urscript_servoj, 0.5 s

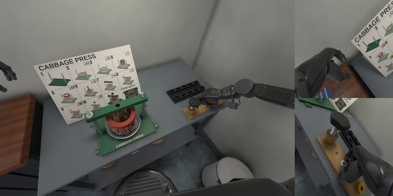R joints 81 78 -107 92 122 -33 -56, 432 -398 8, 1 1 -100, 69 72 2, 10, tips 17 29 107, 18 63 108, 6 43 69, -10 41 61, -21 40 55. L joints 111 79 -96 100 80 -67 26, 489 448 258, 0 0 -100, -100 -7 0, 45, tips 16 -17 125, 24 -77 126, 7 -77 126, -10 -40 66, -22 -39 59. Torso joints 290. Base. Head -9 49. Camera 88 -12 575, 62 -10 -78, -16 -99 1
servoj([1.4152, 1.3571, -1.8748, 1.6067, 2.1218, -0.5728, -0.9759]) # right
rq_move(229) # right
set_thumb([0.017, 0.029, 0.107]) # right
set_index([0.018, 0.063, 0.108]) # right
set_middle([0.006, 0.043, 0.069]) # right
set_ring([-0.010, 0.041, 0.061]) # right
set_little([-0.021, 0.040, 0.055]) # right
servoj([1.9353, 1.3865, -1.6800, 1.7368, 1.3954, -1.1744, 0.4545]) # left
rq_move(136) # left
set_thumb([0.016, -0.017, 0.125]) # left
set_index([0.024, -0.077, 0.126]) # left
set_middle([0.007, -0.077, 0.126]) # left
set_ring([-0.010, -0.040, 0.066]) # left
set_little([-0.022, -0.039, 0.059]) # left
set_torso([0.290])
set_base([0.000, 0.000, 0.0000])
set_head([-0.1594, 0.8551])

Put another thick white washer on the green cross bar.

servoj([1.4578, 1.3866, -1.8583, 1.6431, 2.0744, -0.6201, -0.9153]) # right
rq_move(255) # right
set_thumb([0.017, 0.031, 0.105]) # right
set_index([0.019, 0.058, 0.106]) # right
set_middle([0.006, 0.043, 0.064]) # right
set_ring([-0.010, 0.042, 0.056]) # right
set_little([-0.021, 0.041, 0.052]) # right
set_index([0.024, -0.076, 0.126]) # left
set_middle([0.006, -0.076, 0.126]) # left
set_little([-0.021, -0.039, 0.059]) # left
set_base([0.000, 0.000, -0.0004])
